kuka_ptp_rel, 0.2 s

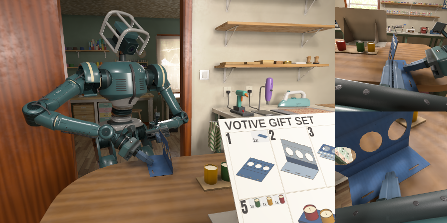R joints 49 54 -78 107 -142 22 25, 508 -122 16, 59 58 -56, 71 -71 1, 0. L joints 19 24 -68 111 -59 -46 -106, 448 -25 75, 91 -41 0, -41 -90 -17, 1. Torso joints 405. Base. Camera 1169 -511 362, -79 58 -18, 59 81 -1

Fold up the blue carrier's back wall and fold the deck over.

R: PTP_REL {A1 0.03, A2 -0.02, A3 -0.03, A4 -0.05, A5 0.05, A6 -0.02, A7 -0.03}
L: PTP_REL {A1 1.24, A2 -0.84, A3 -2.27, A4 -0.88, A5 -0.54, A6 -1.51, A7 -7.04}
L: GRIP(0.5)
